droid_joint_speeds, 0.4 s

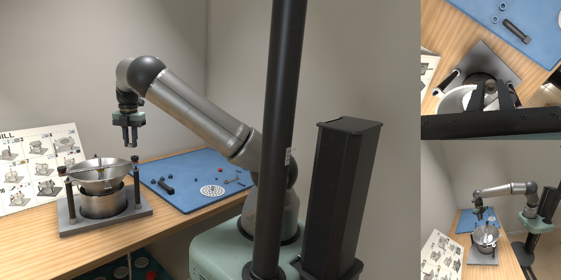R joints -49 53 -68 82 49 78 31, 616 108 232, 0 0 -100, -79 -61 0, 21. Torso joints 590. Base. Camera -352 550 567, 72 -63 -29, -65 -76 2

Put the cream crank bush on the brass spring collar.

[-0.36, -0.07, -0.06, -0.11, -0.07, 0.14, 0.44, 1.00, 0.000, 0.000, 0.000, 0.000]
